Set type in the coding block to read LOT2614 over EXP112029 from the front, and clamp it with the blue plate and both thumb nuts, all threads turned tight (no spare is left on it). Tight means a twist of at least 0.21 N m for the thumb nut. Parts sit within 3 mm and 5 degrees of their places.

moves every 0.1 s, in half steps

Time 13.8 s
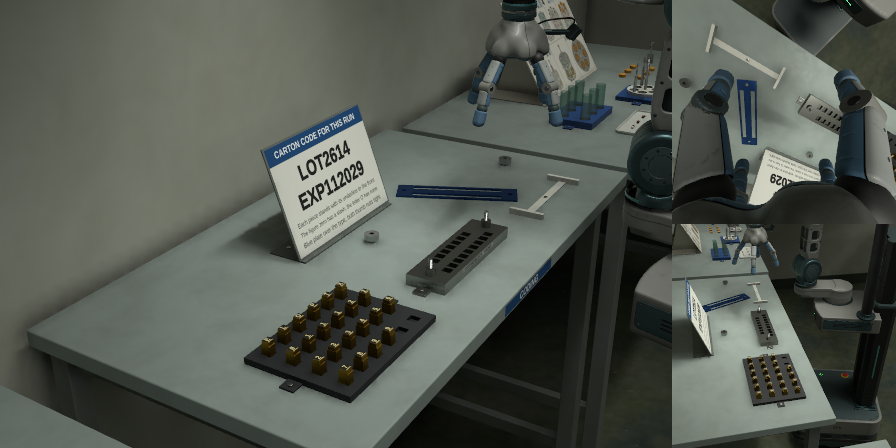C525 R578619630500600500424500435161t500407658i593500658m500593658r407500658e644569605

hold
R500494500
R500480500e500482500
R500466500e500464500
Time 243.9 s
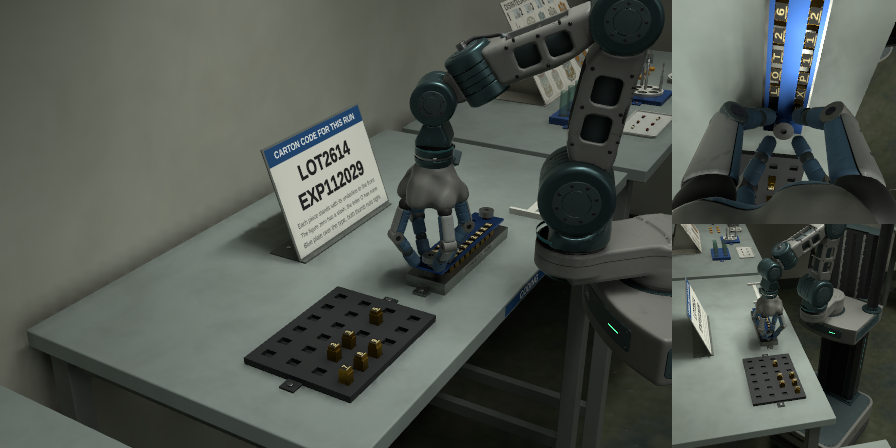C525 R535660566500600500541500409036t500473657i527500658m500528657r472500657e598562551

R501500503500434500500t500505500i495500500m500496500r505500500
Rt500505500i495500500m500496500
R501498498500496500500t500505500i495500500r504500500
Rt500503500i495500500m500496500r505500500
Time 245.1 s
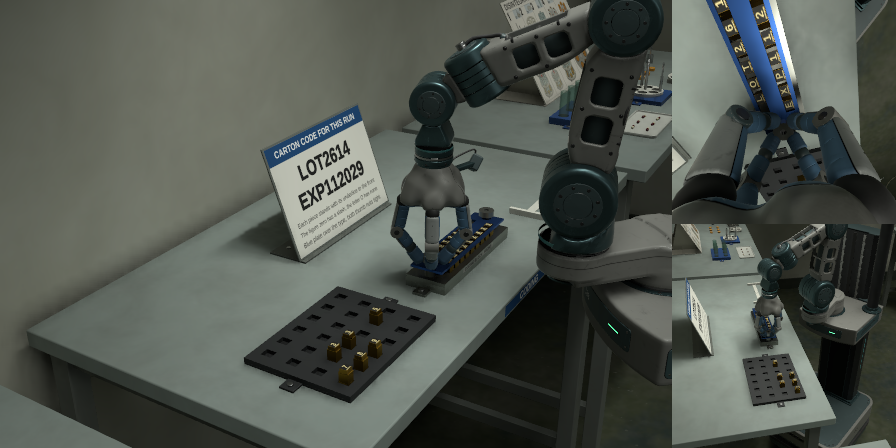C525 R535660567500600500480500402020t500480656i518500657m500519657r480500657e597562548

R500500500500610500500m500460469
R500498500500610500500t500526484
R500498500500610500500
R500498500500610500500
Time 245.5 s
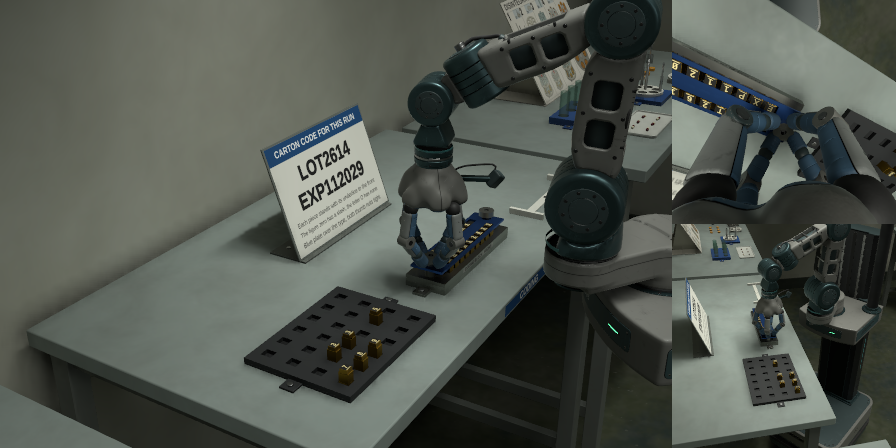C525 R535660566500600500415500447019t500481656i518500657m500519657r480500657e595562544

R502498501500610500500
R502500501500610500500
R502500501500610500500
R502498501500610500500
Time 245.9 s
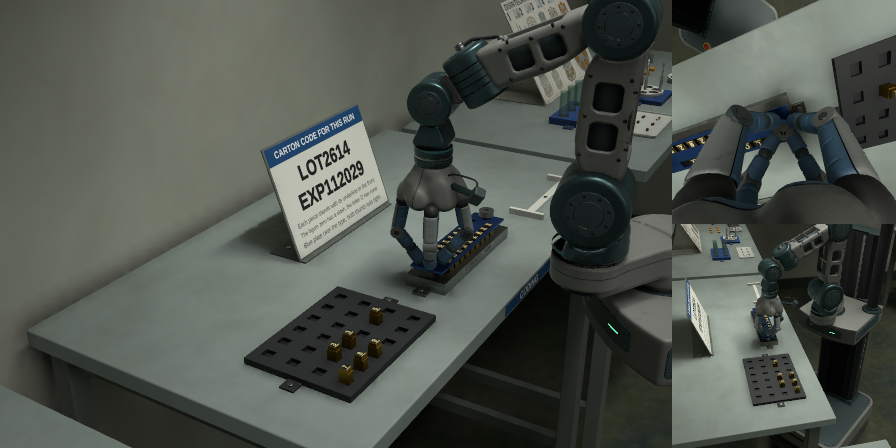C525 R535660566500600500403500524019t500481656i518500657m500519657r480500657e594561541

R502498501500610500500
R502500501500610500500
R503500499500610500500
R503498499498610499500
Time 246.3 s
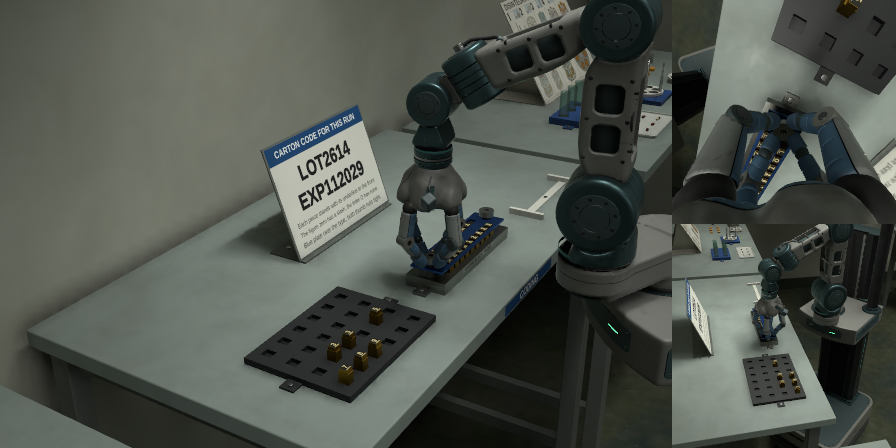C525 R535660567500600500450499587019t500481656i518500657m500519657r480500657e593561540

R503498499498610499500
R503500499500610500500
R503500499500610500500
R503498499500610500500
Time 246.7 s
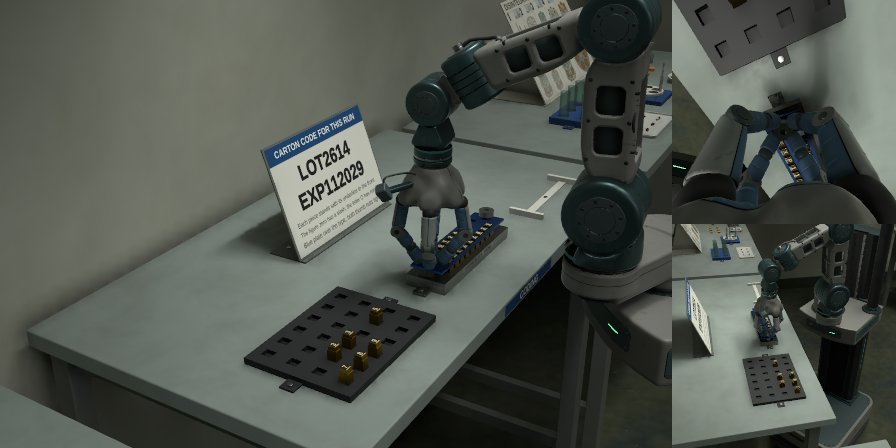C525 R535660567500600500528500596019t500481656i518500657m500519657r480500657e592561539

R503500499500610500500
R503500499500610500500
R503498499500610500500
R501500498500610500500
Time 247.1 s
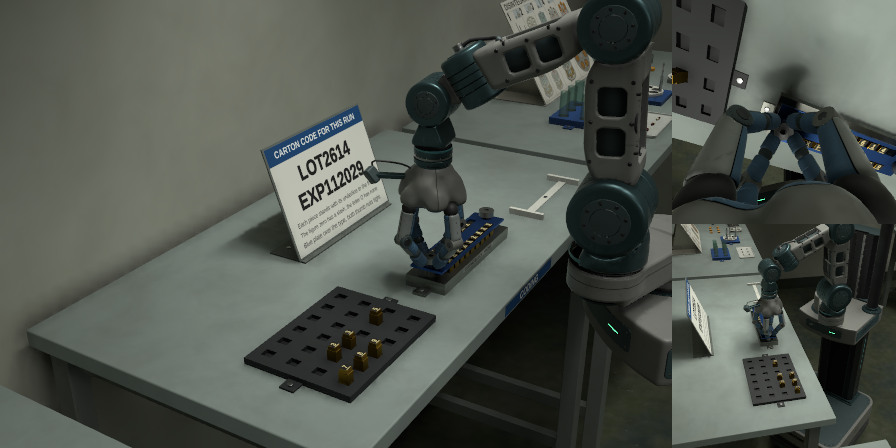C525 R535660567500600500589500546019t500480656i518500657m500518657r480500657e592561538

R501500498499610502500
R501500498499602502500
R501500498500564500500
R501498498500524500500
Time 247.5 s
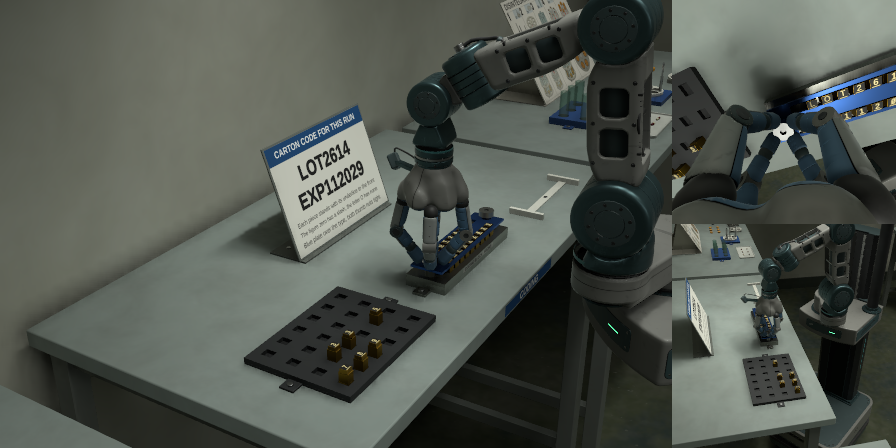C525 R535660567500600500598500481019t500480656i518500657m500518657r480500657e592562537

R501498498500504500500
hold
Rt500520489i466501477m500469479r532501479
Rt500507497i487500494m500488495r512500495
R501496498t500499500i501500500m500501500r499500500
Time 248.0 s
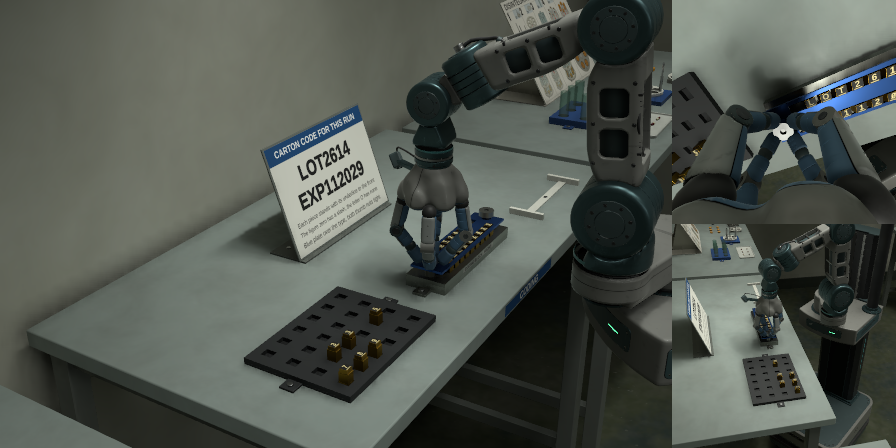C525 R535660567500600500598500479021t500480656i519500658m500519657r480500657e592562537

Rt500497500i503500500m500503500r497500500
R501498498500492500500t500495499i505500499m500505499r495500499
R500496500500454500500t500491500i511500499m500510499r491500499
R500496500500414500500t500491501i511500499m500509500r492500500
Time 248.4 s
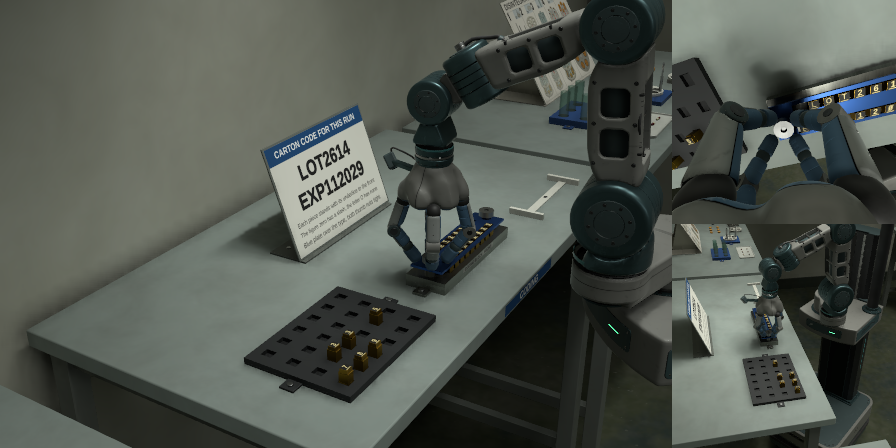C525 R535659567500600500600500501035t500472656i527500657m500526657r473500656e592561537

R500498500500394500500t500496501i507500500m500506501r495500501
R500500500500390500500i502500500
R500500500500390500500
R499500502500392500500i499500500
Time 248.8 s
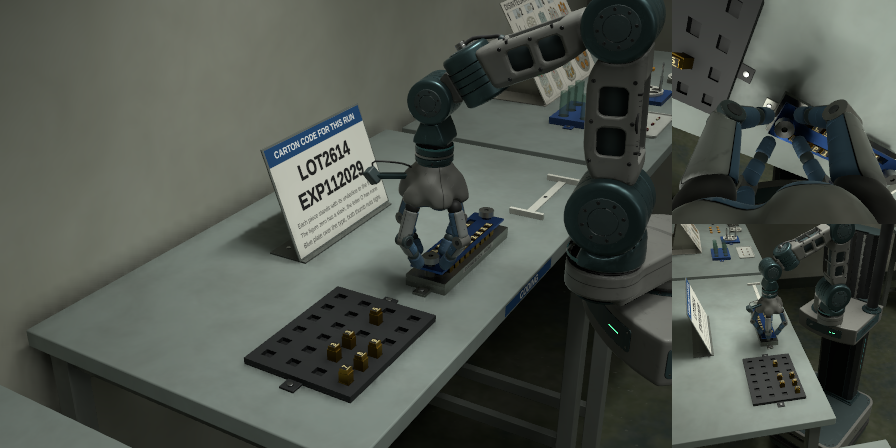C525 R535659566500600500569500572041t500470657i531500657m500530658r470500657e593561538

R500500500500390500500
R500500500500390500500t500500501e498500499
R500500500501390498500
R500500500501390498500
